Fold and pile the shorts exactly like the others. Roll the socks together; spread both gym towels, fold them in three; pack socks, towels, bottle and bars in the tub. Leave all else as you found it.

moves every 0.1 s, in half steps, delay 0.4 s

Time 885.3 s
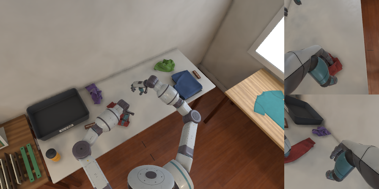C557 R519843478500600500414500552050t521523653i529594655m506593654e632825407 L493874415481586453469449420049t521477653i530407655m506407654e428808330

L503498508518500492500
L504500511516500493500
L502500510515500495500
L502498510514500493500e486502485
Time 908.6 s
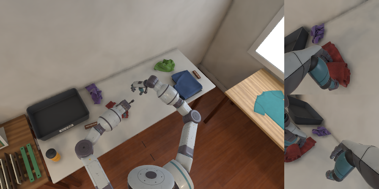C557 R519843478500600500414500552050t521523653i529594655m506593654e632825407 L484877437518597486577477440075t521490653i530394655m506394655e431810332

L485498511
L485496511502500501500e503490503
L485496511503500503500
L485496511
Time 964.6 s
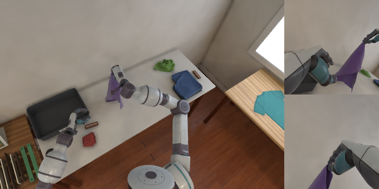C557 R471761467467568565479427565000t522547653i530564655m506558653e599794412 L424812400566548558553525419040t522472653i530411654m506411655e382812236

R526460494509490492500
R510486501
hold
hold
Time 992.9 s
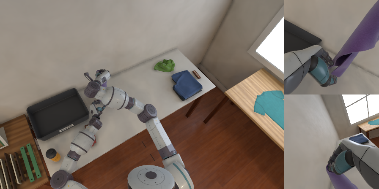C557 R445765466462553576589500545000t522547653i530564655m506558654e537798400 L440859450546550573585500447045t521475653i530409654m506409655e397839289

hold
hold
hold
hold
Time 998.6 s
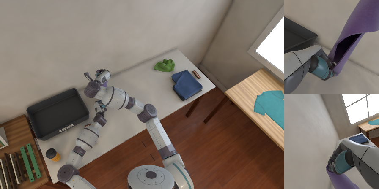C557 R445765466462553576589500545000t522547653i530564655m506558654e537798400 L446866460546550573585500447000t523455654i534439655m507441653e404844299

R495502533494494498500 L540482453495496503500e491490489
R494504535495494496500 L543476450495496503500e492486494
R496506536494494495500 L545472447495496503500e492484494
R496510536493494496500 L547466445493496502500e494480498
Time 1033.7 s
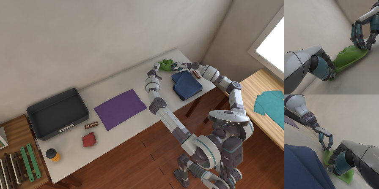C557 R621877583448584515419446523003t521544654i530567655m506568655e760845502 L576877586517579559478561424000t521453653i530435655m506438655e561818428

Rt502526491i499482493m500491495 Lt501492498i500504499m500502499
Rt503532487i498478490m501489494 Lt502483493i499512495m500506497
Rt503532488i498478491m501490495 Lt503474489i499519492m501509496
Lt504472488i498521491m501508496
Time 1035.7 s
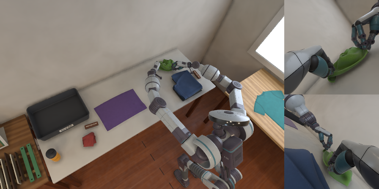C557 R621873583448584515419445523000t519544654i530563655m505564655e760844502 L576873586517579560478562424000t517446653i528440654m506439654e561817427

R495466503e499478504 L494464498t504502501i502496501m500496500
R490454505500502503500e495478506 L488454495500496500500m499496500
R488446505500504503500e496476505 L482446493500492500500t503503500i502496500m499496500
R485442505502504504500e491474508 L481442492503492500500t502503500
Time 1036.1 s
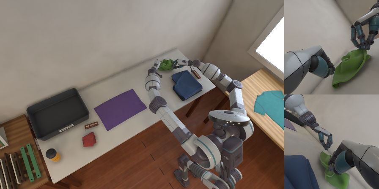C557 R620867583448584515419445523000t519544654i530563655m505564655e760841503 L576867586517579559478562424000t517446653i528440654m506439654e560812427

R485442505503504503500 L484444491503492500500
R485444508500504503500 L481444492500492500500t501500500i500501500
R485444508500504503500 L482444493500494500500t501498499i500502500
R486446507502504504500 L484442491503494500500m500501500
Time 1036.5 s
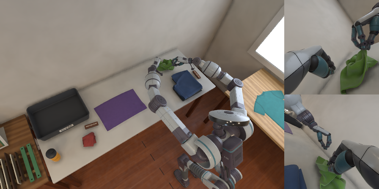C557 R618857585447583516421444524000t519544654i530563655m505564655e759836504 L573857585515578560481562424000t519446652i531436655m505436654e558804424

R485444505503504503500 L481444492503492500500
R485444505502504501500e489468507 L479444490500492500500
R484442507502504504500e489466507 L482442493500492500500
R486442507502504504500e488472505 L484442491502492501500
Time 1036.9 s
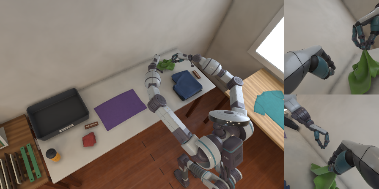C557 R615845586445582518423442526000t519544654i530563655m505564655e756831506 L569845583512578562485563424000t519448652i531435655m505435654e556796421

R482442506502506504500e485474505 L482442490503492500500
R474438506502506504500e478470507 L476438485503492500500m501501500
R466436503502506504500e471470509 L472438481503490500500
R463434503503506505500e474468506 L470432480504490501500
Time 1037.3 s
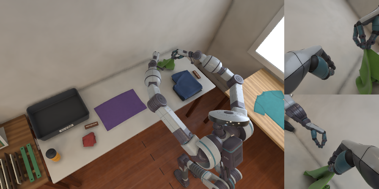C557 R611833588444580521425440528000t519544654i530563655m505564655e754825507 L565833581508577563490564424000t519448652i531435655m505436655e554788417

R465434504503506505500e471466507 L470434480504490501500m500501499
R468434504503506505500e471464507 L473434479503490500500
R468434504503506505500 L472434481503492500500i499502499
R468436504503506505500 L473434479503492500500
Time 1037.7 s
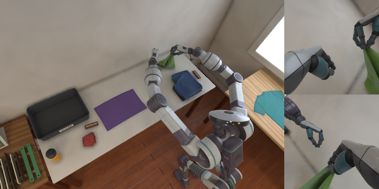C557 R605819589443578524428438530000t519544654i530563655m505564655e749819508 L559819578504575566495566425000t519448652i531435655m506436655e553780412

R465434504503506505500 L472434481504490501500
R463434503505506504500 L472434481506490500500
R463434503505506504500e465460501 L472434481504490498500
R465434504503506505500e462462502 L473434479503490500500
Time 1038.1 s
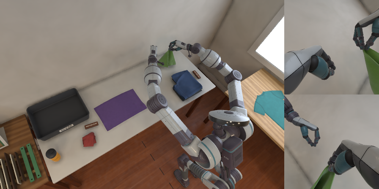C557 R598805590441576527431435532000t519544654i530563655m505564655e743812510 L553805574500574568500568426000t519448652i531436655m506436654e551771406

R467438501503506505500e467466498 L474438478504492501500
R462450492503504505500e467470498 L467450477503492503500e505466475
R458458485503504505500 L460458476502494501500
R455464482503504503500 L461464475503494500500
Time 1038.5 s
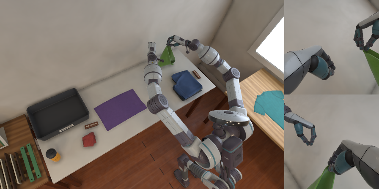C557 R590791590440573531435432533000t519544654i530563655m505564655e735805510 L547791570495571570506570429000t519448652i530435655m506436654e551763401

R457458482503504503500 L461460475503494500500i500501500
R456460481502504504500 L460460473503494500500
R457460482502506504500 L462458473503494500500
R457460482503506503500 L464460474502494501500
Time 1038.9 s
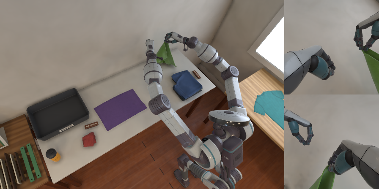C557 R582781589438571534438429534000t519544654i530562655m505564655e728799510 L540780564491570571509572431000t519448652i530435655m506436654e553756396

R457460482503504503500e464470493 L462462473502494501500
R457460482502504504500 L462460473504494501500
R465466486502504504500 L469468478
R479486490 L483484489i500502499
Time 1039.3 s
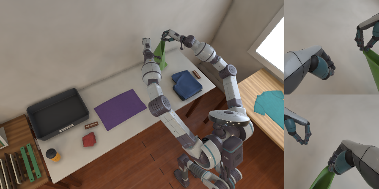C557 R573772585438569537441427535000t519544654i530562655m505564655e720794509 L531772559488568572512573433000t519448652i531435655m506436654e552751390

R497496500502500501500
R505500504
hold
hold
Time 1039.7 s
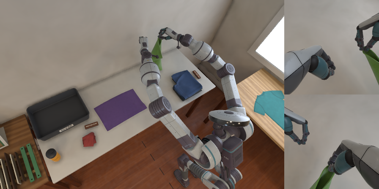C557 R565765581437567539443426536000t519544654i530562655m505564655e713789508 L524764554485567573514575435000t519448652i531435655m506436654e552747386

L497500497500498500500
R497498497 L497500497
R497498497
hold
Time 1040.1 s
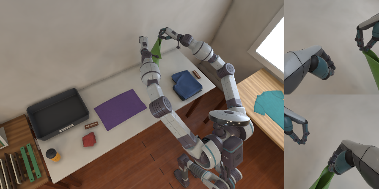C557 R565765582437567540444425536000t519544654i530562655m505564655e712789508 L525765554485567573514574435000t519448652i531435655m506436654e552747385

hold
hold
L498498499
hold
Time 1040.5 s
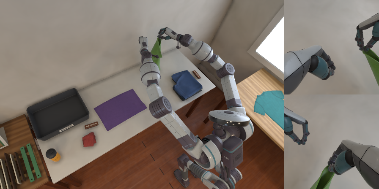C557 R565764581437567540444426536000t519544654i530562655m505564655e712789508 L524765554485567573514574435000t519448652i531435655m506436654e552747385

L500500500
hold
hold
hold
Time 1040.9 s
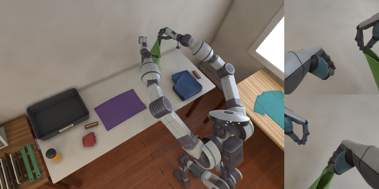C557 R565764581437567540444425536000t519544654i530562655m505564655e712789508 L524764553485567573514574435000t519448652i531435655m506436654e552747385

hold
hold
hold
hold
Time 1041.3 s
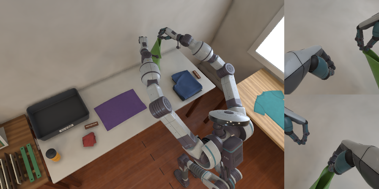C557 R565764581437567540444425536000t519544654i530562655m505564655e712789508 L524764554485567573514574435000t519448652i531435655m506436654e552747385

hold
hold
hold
hold
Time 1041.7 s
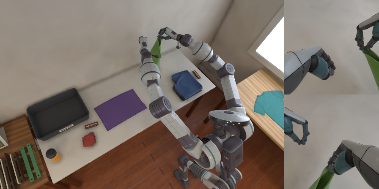C557 R565764581437567540444425536000t519544654i530562655m505564655e712789508 L524764554485567573514574435000t519448652i531435655m506436654e552747385

hold
hold
hold
hold
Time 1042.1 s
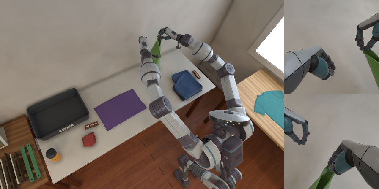C557 R565764581437567540444425536000t519544654i530562655m505564655e712789508 L524764554485567573514574435000t519448652i531435655m506436654e552747385

hold
hold
hold
hold
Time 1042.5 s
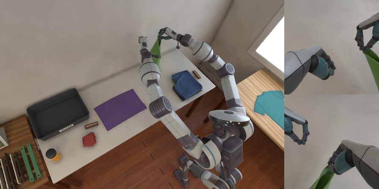C557 R565764581437567540444425536000t519544654i530562655m505564655e712789508 L524764554485567573514574435000t519448652i531435655m506436654e552747385

hold
hold
hold
hold
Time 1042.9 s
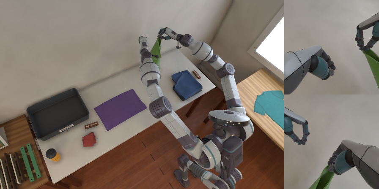C557 R565764581437567540444425536000t519544654i530562655m505564655e712789508 L524764554485567573514574435000t519448652i531435655m506436654e552747385

Li500501500
hold
hold
hold
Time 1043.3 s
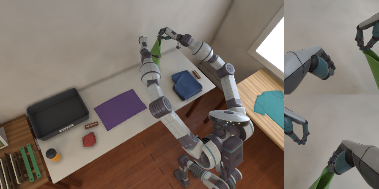C557 R565764581437567540444425536000t519544654i530562655m505564655e712789508 L524764554485567573514574435000t519448652i531435655m506436654e552747385

hold
hold
Li500502499
hold
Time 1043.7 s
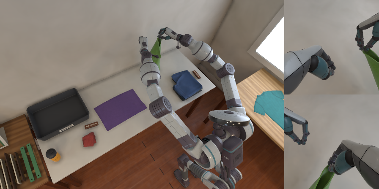C557 R565764581437567540444425536000t519544654i530562655m505564655e712789508 L524764554485567573514574435000t519448652i531435655m506436654e552747385

R500502497 L498504496i500501499
R502516486497506497500 L499522473500504500500t501504501i500495501m500495501
R501530474495514493500 L499544449497508500500t501516501i501485501m500489500
R497536466495516493500 L496554434498510499500t501522501i501479500m500477501
R499534465495516493500e513504500 L499552431498510499500t501520500i499483500m500482500
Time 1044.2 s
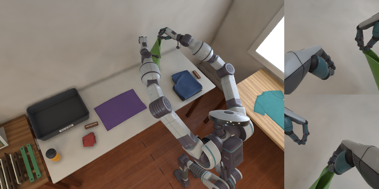C557 R565764581437567540444425536000t519544654i530562655m505564655e712789508 L524764554485567573514574435000t519448652i531436655m506436654e552747385

R503538469495516493500e510500501 L501556435498510499500i498489500m500488500
R503536469494516495500 L505554436497510500500
R503538469492516494500 L502556436496510499500t500501501
R502536467494516492500 L502556436497510497500
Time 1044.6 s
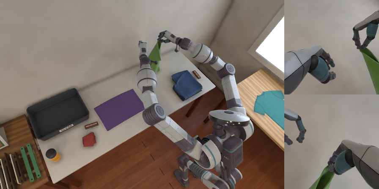C557 R565771576443570543445429543000t519544654i530562655m505564655e714790508 L524773543488567573511574433026t520465653i532418655m506419655e542752375

R500536466495516493500 L501558435497510497500t500499500i500500499
R500536466495516493500 L501558435497510497500
R499538467494516492500e488496498 L502554436497510500500
R500536469494516492500e487490497 L502556436497510500500
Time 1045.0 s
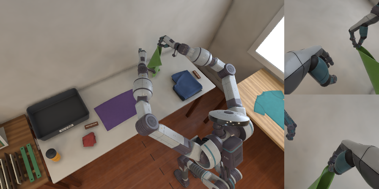C557 R566779569451574546447433552000t519544654i530562655m505564655e715791508 L525785529492569572506573432041t521473653i530411655m506412655e532761361

R502536467494518492500 L501556435497510497500
R502534467495516493500 L502554436497508495500
R500528469494514495500 L509548452499498486500
R499516470495512496500 L516540469500488476500e480556467
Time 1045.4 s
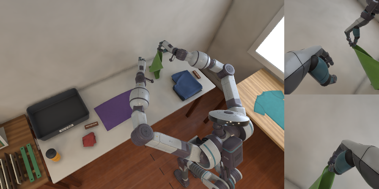C557 R567787562460578548451438561000t519544654i530562655m505564655e714792509 L525797516497570572502572430040t521472653i530411654m506412655e525770347

R498508472497512497500 L518540476499482470500
R499508473497512497500 L519534474501480472500
R501510472497512497500 L518536473501480472500
R499508470497510497500 L518534473502480470500
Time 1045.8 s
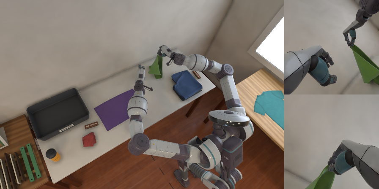C557 R568794556468581549456442568000t519544654i530562655m505564655e711792508 L527808504502570571506571430040t521472653i530411654m506412655e520780335

R499508470496510499500e483490496 L518536473502480470500
R499508473496510499500e481486494 L518536473502480470500
R499508470497510497500 L521534476501480472500
R499510470497512497500 L519536474501480472500
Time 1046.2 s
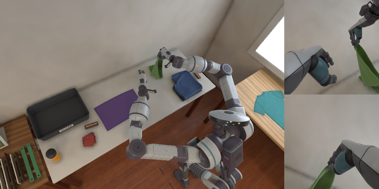C557 R568796550473582550462443573000t519544654i530562655m505564655e707790508 L531815499507569572532567433040t521472653i530411654m506412655e517793330

R498510472497512497500 L519536474501480472500
R499510473495512496500 L519536474499480470500e498518490
R501508472495510496500 L519536474500480469500e500512494
R501508472496510499500 L519536474501480472500
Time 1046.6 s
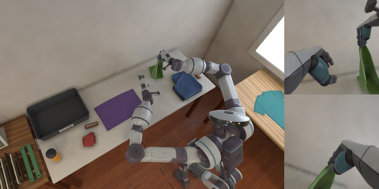C557 R568798543477584550467446577000t519544654i530562655m505564655e704789507 L535823493511566574555558440040t521472653i530411654m506412655e515803326

R501508472497512500500 L519536474501480472500
R498508472497512497500 L518536476499480470500
R496508471497510497500 L518536476499478470500
R499508470497510497500e475492492 L519536474501480472500
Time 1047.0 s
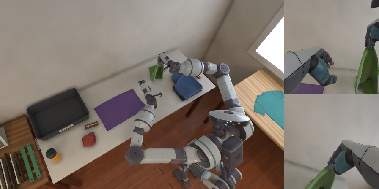C557 R568800537483586549472448581000t519544654i530562655m505564655e699788506 L539830487515563576575543450040t521472653i530411654m506412655e515807324

R501510472497512497500e477488490 L522536474501480472500
R501508472497512497500 L522536474499480470500e499510504
R499508470497510497500 L521536476499480470500e499506507
R499508473496510499500 L518534479499482473500
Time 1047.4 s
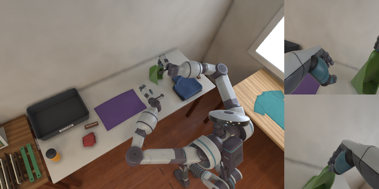C557 R568802531487587548478450584000t519544654i530562655m505564655e694787504 L543838482516559579590525463040t521472653i530411654m506412655e515812324

L512524486499488483500
R498502496
hold
hold
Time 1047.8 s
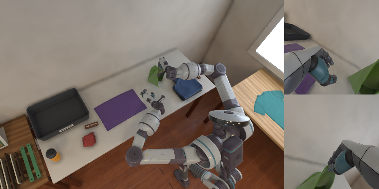C557 R569804525492588547484452586000t519544654i530562655m505564655e690785503 L548845477517555582597505477040t521472653i530411654m506412655e515814324

hold
hold
R502500501 L502500501
R503500503
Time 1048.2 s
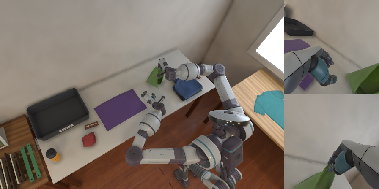C557 R568804524493588546486453587000t519544654i530562655m505564655e688786502 L549847476516554582598500481040t521472653i530411654m506412655e515816325

L502500501
hold
hold
hold
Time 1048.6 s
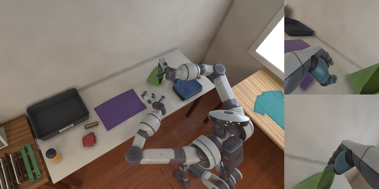C557 R569804524493588546486453587000t519544654i530562655m505564655e688786502 L549847476516555582598500481040t521472653i530411654m506412655e515816325

hold
hold
hold
hold
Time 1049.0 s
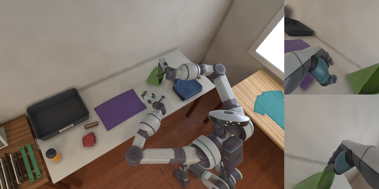C557 R569804524493588546486453587000t519544654i530562655m505564655e688786502 L549847476516555582598500481040t521472653i530411654m506412655e515816325

L524504512500492500500t500503500i500497500m500497500
L546510526500484500500
L559514535500480500500i500498500e503504610
L558514534500480500500
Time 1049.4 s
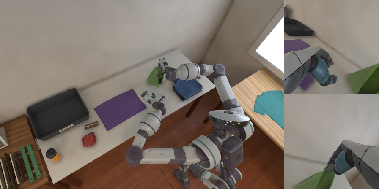C557 R569804524493588546486453587000t519544654i530562655m505564655e688786502 L549847476516555582598500481040t521472653i530411654m506412655e515816325

L559512532500480500500e513532611
L558512531500480500500e522560613
L556516532500480500500e530564615
L556516532500480500500
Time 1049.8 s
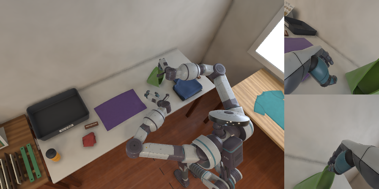C557 R569805524493588546486453587000t519544654i530562655m505564655e688786502 L557849481507555583600500491045t521475653i530409654m506409655e515817339

L558514534502480501500
L558512534502478501500e546520613
L558514534500478500500e551518609
L555512531499482502500e552516597
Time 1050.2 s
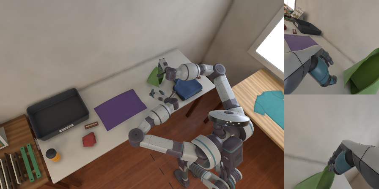C557 R569805524493588546486453587000t519544654i530562655m505564655e688786502 L568852487496555584600499506045t521475653i530409654m506409655e518826362

R500500500 L536508520499488502500
hold
hold
hold
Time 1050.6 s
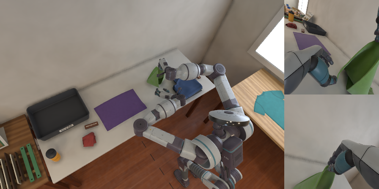C557 R569804524493588546486453587000t519544654i530562655m505564655e688786502 L579855494483554582598499520045t521475653i530409654m506409655e527831384

hold
hold
hold
hold
